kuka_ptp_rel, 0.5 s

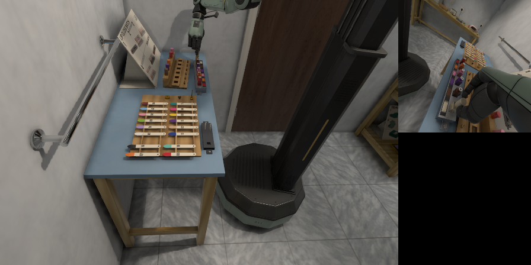R joints 42 43 38 28 -105 -130, 536 -302 865, 0 0 -100, 1 100 0, 12, tips 19 34 149, 21 78 150, 8 52 90, -14 48 80. Torso joints 740. Base. Camera 328 937 1415, 9 -71 -69, -98 -18 6

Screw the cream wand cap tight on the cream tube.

PTP_REL {A1 0.69, A2 -1.51, A3 2.70, A4 1.63, A5 0.75, A6 3.93}
GRIP(3.8)
SET_thumb({thumb_x 0.6, thumb_y 5.8, thumb_z -0.3})
SET_index({index_x 0.7, index_y -7.9, index_z -0.7})
